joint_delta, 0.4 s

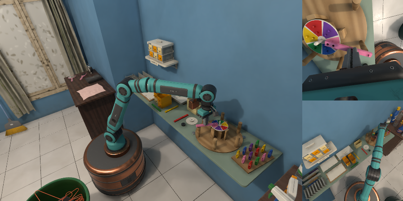R joints 13 22 69 0 88 -145, 862 -183 973, 0 0 -100, -74 -67 0, 4. Base. Camera 754 -1035 1718, -22 81 -55, 98 19 -11

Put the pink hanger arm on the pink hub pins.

R500500507500493500497
